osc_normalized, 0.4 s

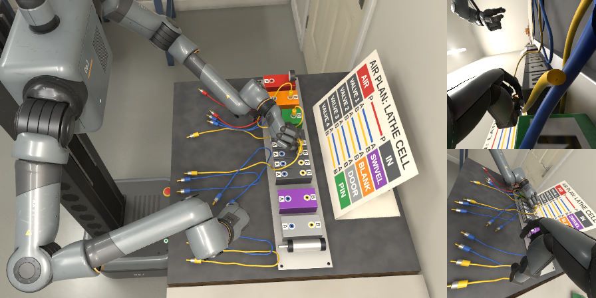R 435 -348 136, -1 0 -100, 57 82 0, 39, tips 17 9 116, 27 84 117, 6 44 75, -13 40 67. L 666 -49 68, 85 -36 -38, 24 91 -33, 0, tips 7 -37 106, 24 -52 110, 6 -45 63, -14 -43 56. Base. Camera 451 -737 1137, -2 54 -84, 100 -4 -5

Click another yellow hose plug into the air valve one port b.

[0.000, 0.000, 0.000, 0.000, 0.000, 0.000, 0.19, 0.000, 0.000, 0.000, 0.000, 0.000, 0.000, 0.000, 0.000, 0.000, 0.000, 0.000, 0.000, 0.000, 0.000, 0.000, 0.000, 0.000, 0.000, 0.76, -0.042, 0.206, 0.097, 0.018, -0.240, 0.117, 0.000, 0.005, 0.050, 0.000, 0.015, 0.059, 0.000, 0.000, 0.000]
